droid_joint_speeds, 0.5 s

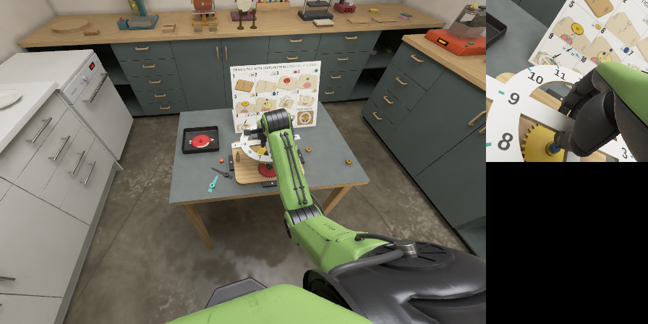R joints 27 9 98 -87 10, 606 -236 124, 2 -3 -100, 98 -21 3, 19, tips 15 32 124, 23 64 125, 6 67 125, -10 43 56. Torso joints 771. Base. Camera 122 -22 669, 59 -16 -79, -27 -96 0

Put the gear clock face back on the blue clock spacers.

[0.00, 0.00, 0.00, 0.00, 0.00, 0.96, 0.000, 0.000, 0.000, 0.000, 0.000, 0.000, 0.000, 0.000, 0.000, 0.000, 0.000, 0.000, 0.000, 0.000, 0.000, 0.082]
